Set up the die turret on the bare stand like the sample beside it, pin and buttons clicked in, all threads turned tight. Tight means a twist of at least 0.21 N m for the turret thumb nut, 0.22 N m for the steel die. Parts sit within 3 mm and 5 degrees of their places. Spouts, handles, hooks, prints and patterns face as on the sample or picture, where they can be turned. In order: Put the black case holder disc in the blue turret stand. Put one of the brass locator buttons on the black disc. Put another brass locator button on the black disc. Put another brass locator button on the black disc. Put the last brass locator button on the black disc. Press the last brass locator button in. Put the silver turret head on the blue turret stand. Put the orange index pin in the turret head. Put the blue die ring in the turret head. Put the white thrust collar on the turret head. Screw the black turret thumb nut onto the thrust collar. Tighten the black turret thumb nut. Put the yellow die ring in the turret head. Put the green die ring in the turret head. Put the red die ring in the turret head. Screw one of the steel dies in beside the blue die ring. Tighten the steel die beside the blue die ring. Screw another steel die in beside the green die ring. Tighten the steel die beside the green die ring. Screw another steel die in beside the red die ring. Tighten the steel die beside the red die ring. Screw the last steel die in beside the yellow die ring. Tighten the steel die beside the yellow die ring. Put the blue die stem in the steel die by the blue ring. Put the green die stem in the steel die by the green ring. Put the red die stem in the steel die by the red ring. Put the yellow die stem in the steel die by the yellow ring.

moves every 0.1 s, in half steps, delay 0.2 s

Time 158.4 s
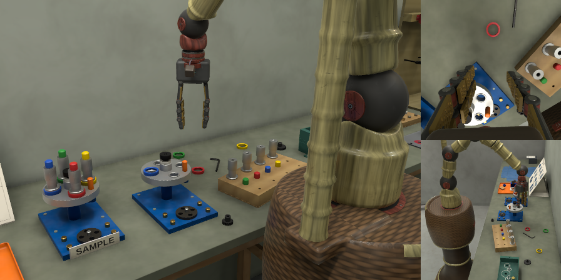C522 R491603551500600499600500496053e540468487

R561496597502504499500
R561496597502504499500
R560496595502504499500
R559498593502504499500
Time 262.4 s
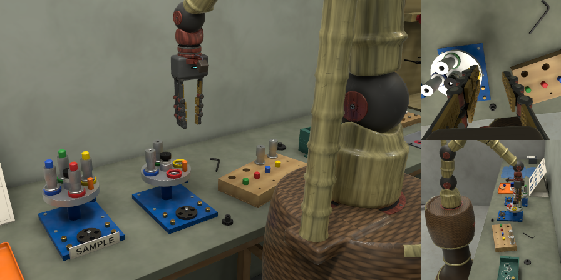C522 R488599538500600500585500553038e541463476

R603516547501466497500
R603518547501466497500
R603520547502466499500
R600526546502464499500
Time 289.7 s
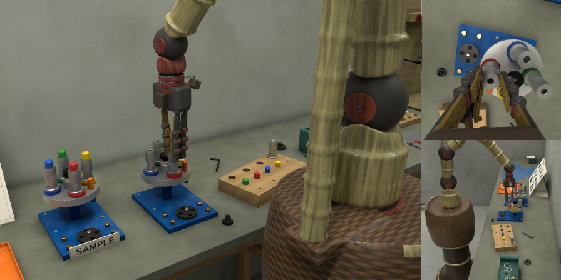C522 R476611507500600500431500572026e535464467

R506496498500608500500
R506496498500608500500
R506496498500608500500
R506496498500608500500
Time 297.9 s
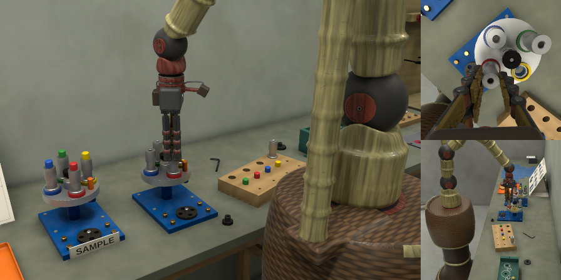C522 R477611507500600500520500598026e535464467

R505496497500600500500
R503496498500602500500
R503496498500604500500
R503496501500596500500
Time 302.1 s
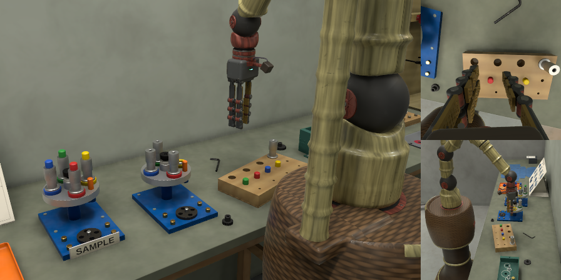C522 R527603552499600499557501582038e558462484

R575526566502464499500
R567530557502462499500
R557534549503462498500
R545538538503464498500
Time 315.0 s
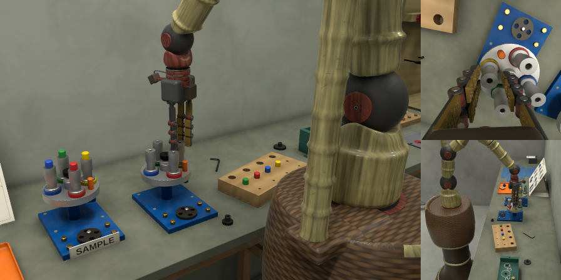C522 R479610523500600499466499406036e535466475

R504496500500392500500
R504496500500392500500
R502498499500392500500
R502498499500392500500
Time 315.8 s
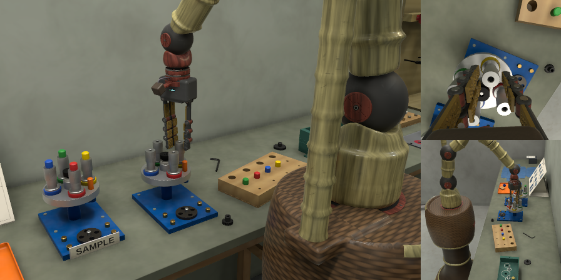C522 R479610523500600499595499467036e535466475

R503496501500392500500
R503498501500392500500
R503498501500392500500
R502496499500392500500
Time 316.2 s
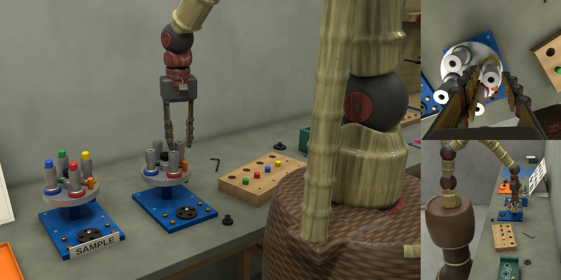C522 R479610523501600500589500545036e535466475

R502496499500392500500
R503496501500392500500
R503496501500392500500
R503496501500392500500
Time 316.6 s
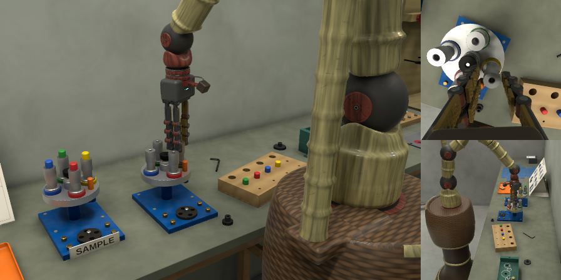C522 R479610523501600500531500595036e535466475

R502498499500390500500
R502498499500390500500
R503496498500392500500
R503496498500392500500
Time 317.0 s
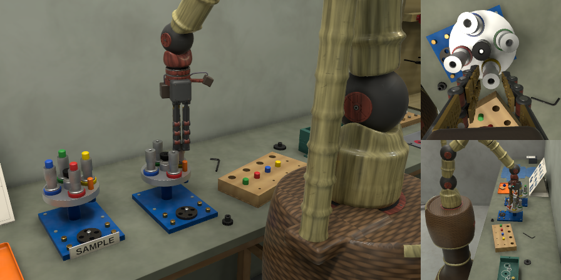C522 R479610523500600500453500588036e535466475

R502496499500392500500
R502496499500392500500
R503496501500392500500
R504498500500392500500
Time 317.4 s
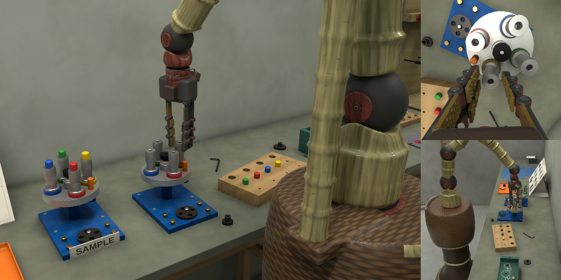C522 R479610523500600500408500538036e535466474

R503498498498392501500
R503496498498392501500
R502496499500414500500
R503496501500456500500
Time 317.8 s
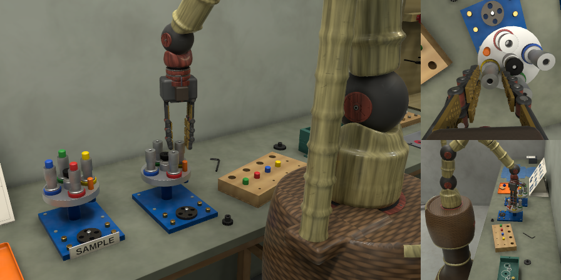C522 R479610523500600499412500452036e535466475

hold
hold
hold
hold
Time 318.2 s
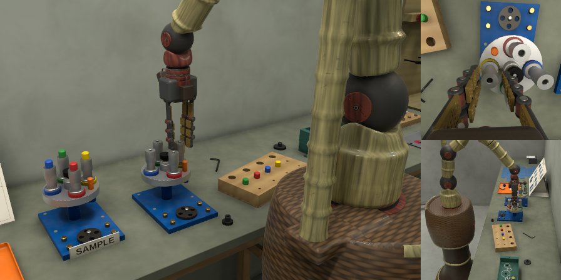C522 R479610523500600499423500436036e535466475

hold
R504496500
R507496500
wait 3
R502498499500500500464
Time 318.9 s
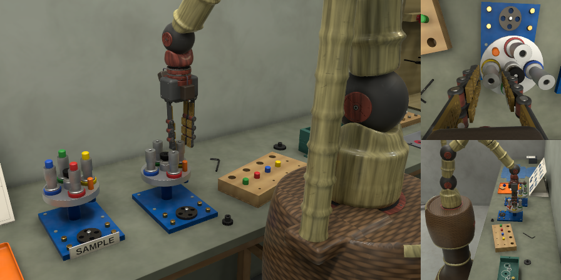C522 R480610523500600499423500436036e535466475

hold
hold
hold
hold
hold
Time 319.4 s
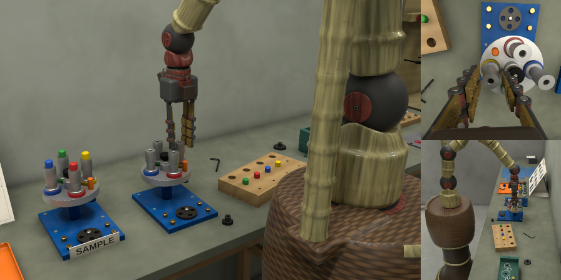C522 R480610523500600499423500436033e535466475

hold
hold
hold
hold
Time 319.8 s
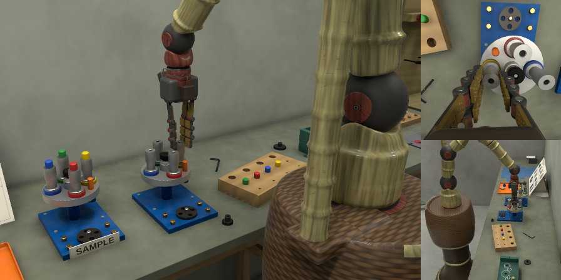C522 R480610523500600499423500436027e535466475

R502496499500524500500
R503496501500566500500
R503496501501596502500
R503496501503608501500
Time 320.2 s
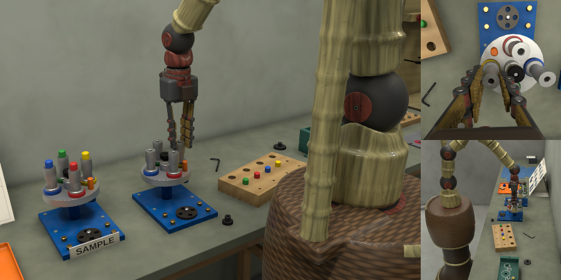C522 R480610523500600499411500454027e535466475

R503496501500610500500
R503496501500610500500
R506496501500608500500
R506496501500608500500
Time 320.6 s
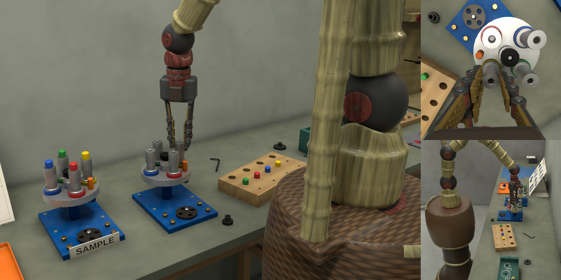C522 R479610523500600500402500522027e535466475

R506496501500608500500
R507496500500610500500
R507496500500610500500
R507496500499610498500
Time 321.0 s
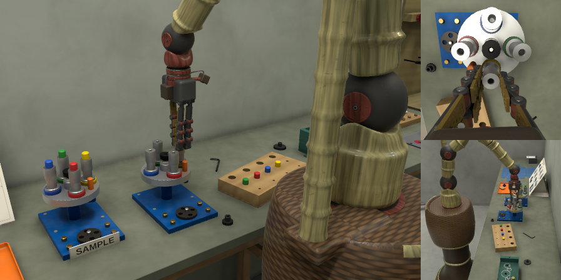C522 R479610523500600500456500590026e535466475

R506496498499608498500
R508496497499608498500
R508496497499608498500
R508496497499610498500
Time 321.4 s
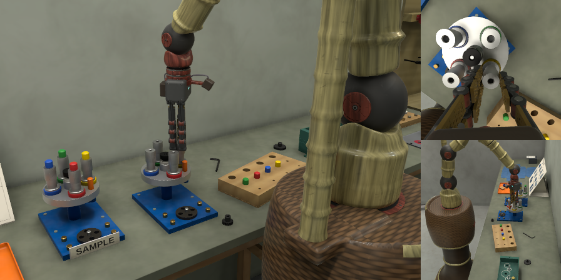C522 R479610523500600500533500594026e535466475

R508496497500610500500
R507496496500608500500
R507496496499608498500
R507496496497610499500
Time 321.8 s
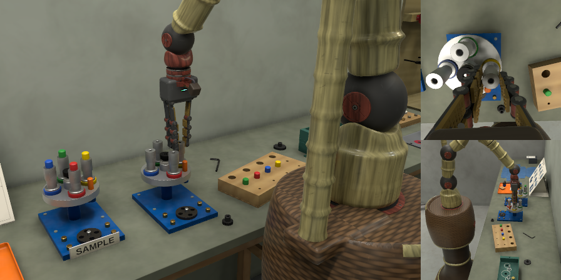C522 R479610523500600500591500542026e535466474

R507496496497610499500
R507496496500608500500
R504496495500608500500
R504496495500610500500
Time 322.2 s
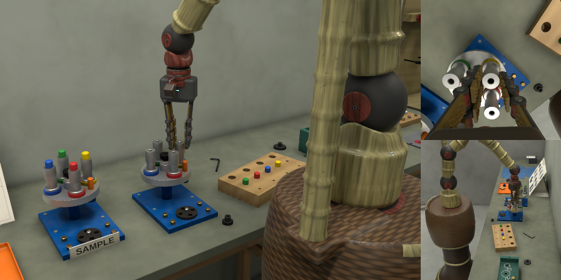C522 R480610523500600500593500464026e535466475

R504496495498610501500
R504496495498608501500
R502496496500608500500
R502496496500610500500
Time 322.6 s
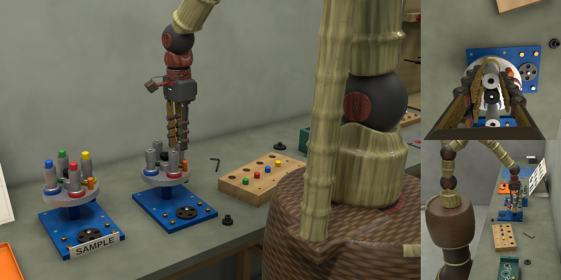C522 R480611523500600500540500408026e535466475

R502496496500610500500
R503496498500608500500
R503496498500584500500
R503496498500544500500
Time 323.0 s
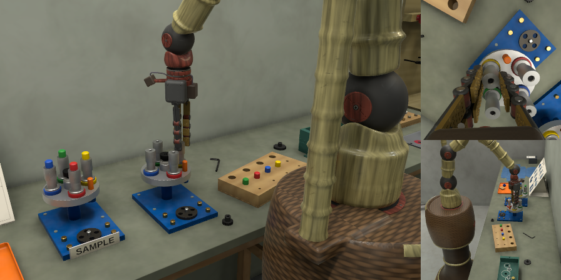C522 R480611523500600500462500407026e535466475

hold
hold
hold
R503496498500500500510
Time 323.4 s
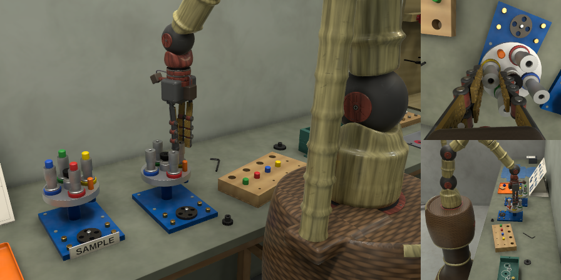C522 R480611523500600500445500417026e535466475

hold
hold
hold
hold
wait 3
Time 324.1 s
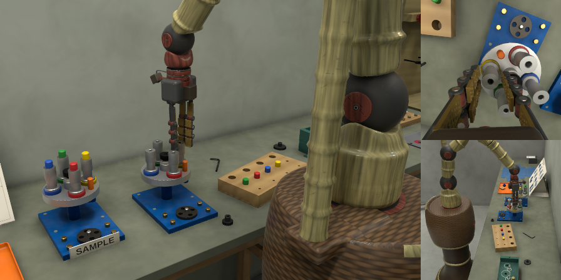C522 R480610523500600500445500417037e535466475

R503498501500476500500
R502498499500432500500
R502496499500402500500
R502496499498392501500
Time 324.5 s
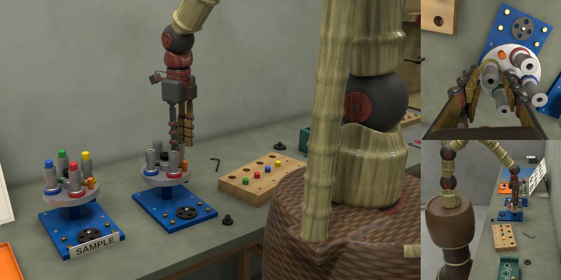C522 R480611523501600500465500406037e535466475

R504496500498392501500
R504496500500392500500
R504496500501392502500
R504498500500390500500
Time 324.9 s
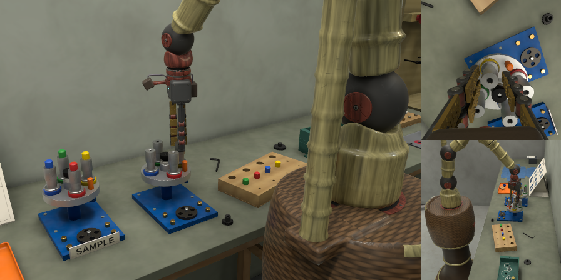C522 R480610523501600499541499409037e535466475

R504498500500390500500
R502496499500392500500
R503496501500392500500
R503496501500392500500
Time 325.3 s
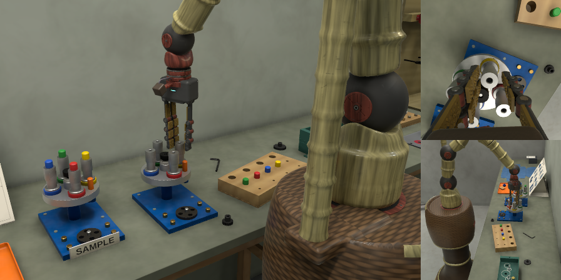C522 R480611523500600500590500457037e535466475

R503496501500390500500
R503496501500390500500
R504498500500392500500
R504498500500392500500
